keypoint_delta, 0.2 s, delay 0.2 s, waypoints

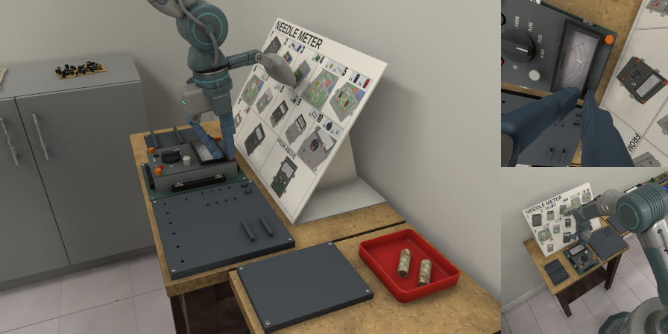R -59 383 721, 11 99 4, 93 -12 35, 10. Base. Camera 431, -1 50 86, 100 3 0

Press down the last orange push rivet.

R502480501496499498496501498 B500500500
